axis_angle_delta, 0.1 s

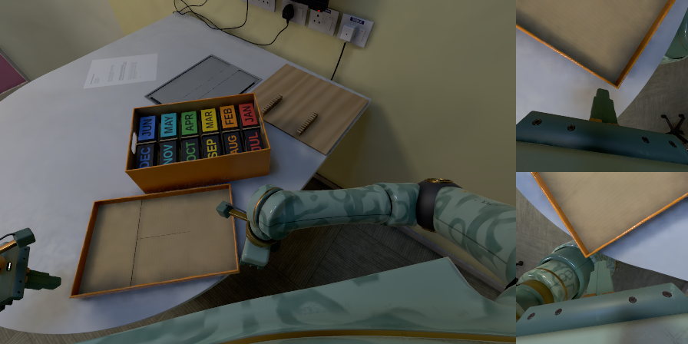R 265 -18 65, -4 25 -97, 92 -37 -14, 0. L 288 423 59, -7 -24 -97, -95 -28 14, 0. Base. Head -11 57. Camera 128 -13 627, 53 -11 -84, -20 -98 0

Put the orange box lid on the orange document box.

right position: 0.0 0.2 -0.2; rotation: 0.83 -0.56 -0.06 0.2
left position: 0.0 0.0 0.0
base: 0.0 0.0 0.0
